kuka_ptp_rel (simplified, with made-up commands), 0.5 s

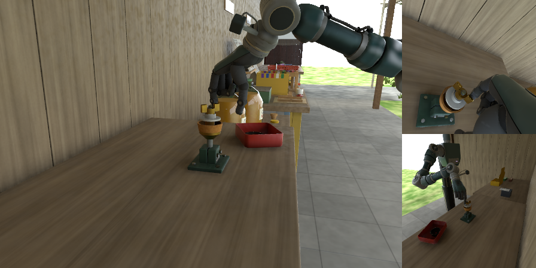R joints 26 41 -27 111 21 -86 47, 553 -232 143, 1 -1 -100, 96 -27 1, 32, tips 15 16 124, 15 84 126, 7 44 74, -10 40 66, -22 39 59. Torso joints 826. Camera 275 410 269, 46 -85 -26, -88 -48 1

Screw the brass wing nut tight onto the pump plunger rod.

PTP_REL {A1 -0.38, A2 -0.20, A3 -0.27, A4 1.04, A5 -0.54, A6 -0.69, A7 0.64}
GRIP(18.2)
SET_index({index_x 0.1, index_y -7.2, index_z -1.0})
